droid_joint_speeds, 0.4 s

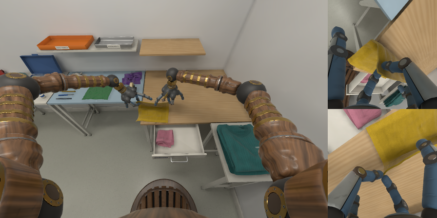R joints 25 75 -98 82 72 -76 44, 764 -45 919, 10 3 -99, 96 28 10, 0, tips 0 -10 174, 115 0 177, 2 9 173, -116 0 177. L joints 43 88 -121 81 -60 40 19, 767 209 895, 9 -45 -89, 100 2 10, 0, tips 0 10 174, 124 0 174, 0 -8 173, -116 0 177. Torso joints 422. Base. Head 0 52. Camera 115 1 1659, 61 0 -79, 0 -100 0

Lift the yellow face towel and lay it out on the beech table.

[0.15, -0.03, -0.12, 0.36, -0.25, 0.11, 0.35, 1.00, 0.000, 0.000, 0.000, 0.000, 0.000, 0.000, 0.000, 0.000, 0.000, 0.000, 0.000, 0.000, 0.09, 0.05, -0.08, 0.22, -0.16, -0.25, 0.04, 1.00, 0.000, 0.000, 0.000, 0.000, 0.000, 0.000, 0.000, 0.000, 0.000, 0.000, 0.000, 0.000, -0.001, 0.000, 0.000, 0.000, 0.00, 0.00]
